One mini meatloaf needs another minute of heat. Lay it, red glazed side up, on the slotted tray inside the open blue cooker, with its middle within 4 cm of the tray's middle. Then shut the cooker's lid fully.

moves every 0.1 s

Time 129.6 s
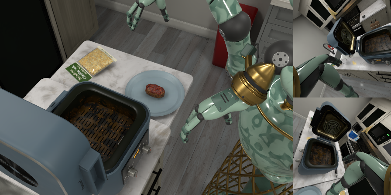C552 R503629416500600500406500467081t513490603i518589604m503590605e554612391 L532628331500600500594500534080t513510603i518411604m503411605e585612301

R502500499 L502500499
R503506501500498500500
R503517505500495500500
R503526508500492500500
R504532510500491500500
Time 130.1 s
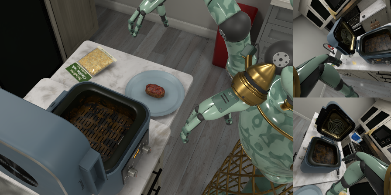C552 R503637419500600500409500458081t513490603i518589604m503590605e554612391 L532628331500600500594500534080t513510603i518411604m503411605e585612301

R505538513500489500500e493502504
R505543515501487500500e489502509
R505546516501486500500e488502514
R506548517500486500500e486503519
R506548517500486501500e484505523
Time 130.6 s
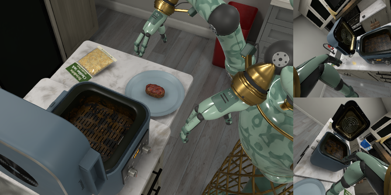C552 R505663428500600499423500437081t513490603i518589604m503590605e549612398 L532628331500600500594500534080t513510603i518411604m503411605e585612301

R505548517501486501500
R505547517501486500500
R506547516501486500500
R506547516501486500500e480519531
R506548516501486500500e479524531
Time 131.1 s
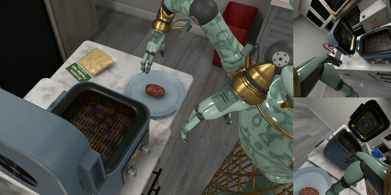C552 R508690437500600499443500418081t513490603i518589604m503590605e539619415 L532628331500600500594500534080t513510603i518411604m503411605e585612301

R505547516501486500500e482526531
R505545515501486501500e484528530
R505541512501489501500e487528525
R504536510501492500500
R504530506501495500500
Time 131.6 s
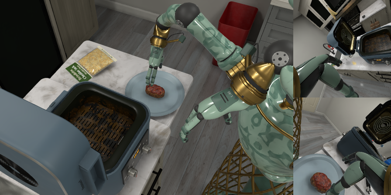C552 R509714445500600500461500408081t513490603i518589604m503590605e532633430 L531628331500600500594500534080t513510603i518411604m503411605e585612301

R503525503
R502516501
hold
hold
hold
hold
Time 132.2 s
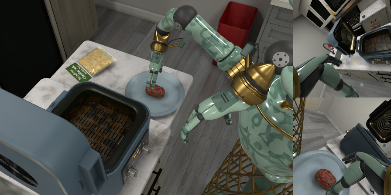C552 R510720446500600500462500408081t513490603i518589604m503590605e531638434 L532628331500600500594500534080t513510603i518411604m503411605e585612301

hold
R503499499
hold
hold
R502501499t500501500i500499500m500499500
R501508499500499500500t500505501i500495501m500495500
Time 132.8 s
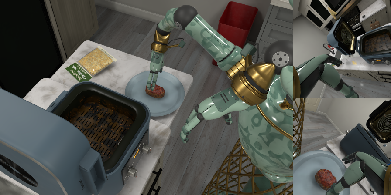C552 R510720446500600500462500408081t513490603i518588604m503589605e531638434 L532628331500600500594500534080t513510603i518411604m503411605e585612301

R501517500t500504501i500494501
R501523501500499500500t500508501i500493501m500495500
R501526501i500495500m500495500e495523508
R501526501500499501500t500505500i500496500m500495500
R501523500t500504500i500496500m500495500
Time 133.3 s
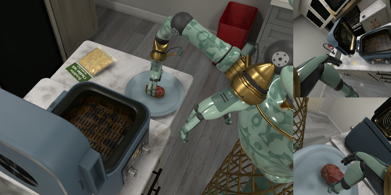C552 R509733446500600500464500407068t513499605i518579605m503581605e530648438 L531628331500600500594500534080t513510603i518411604m503411605e585613301

R502517499t500504500i500496500m500495500
R502512499t500504500i500496500m500495500
R502506499t500504500i500496500m500495500
Rt500504500i500496500m500495500
Rt500504500i500496500m500495500
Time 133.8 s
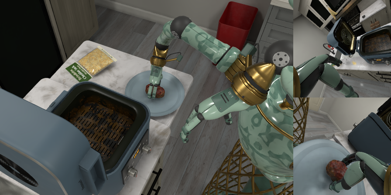C552 R510739446500600500464500407056t513505605i518573605m504574605e530652440 L532628331500600500594500534080t513510603i518411604m503411605e585613301

Rt500504500i500496500m500495500
Rt500504500i500496500m500495500
Rt500504500i500495500m500495500
Rt500504500m500495500
Rt500501500i500499500m500499500
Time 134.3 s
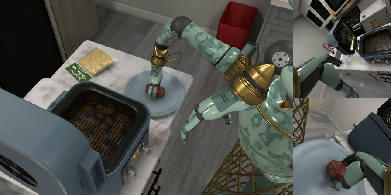C552 R510739446500600500464500407046t513508605i518568606m504567605e530652440 L532628331500600500594500534080t513510603i518411604m503411605e585613301

Rt500506500i500498500
Rt500509499i500496499m500499499
hold
Rt500509499i500494499m500496499
hold
R502493499
R501485498
R501478498
